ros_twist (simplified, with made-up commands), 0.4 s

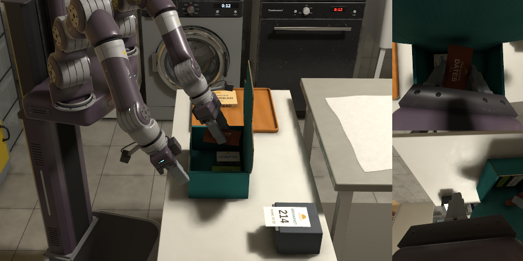R 464 -410 172, 46 19 -87, -39 92 0, 0. L 509 -120 137, 49 1 -87, 3 -100 0, 54. Base. Camera 777 -1438 986, -22 82 -53, 97 26 0

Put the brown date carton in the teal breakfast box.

right_twist: {linear: {x: 0.000, y: 0.000, z: 0.000}, angular: {x: 0.00, y: 0.00, z: 0.00}}
right_gripper: {position: 0.000}
left_twist: {linear: {x: 0.048, y: -0.173, z: -0.012}, angular: {x: 0.00, y: 0.01, z: 0.46}}
left_gripper: {position: 0.052}
cmd_vel: {linear: {x: 0.000, y: 0.000}, angular: {z: 0.000}}
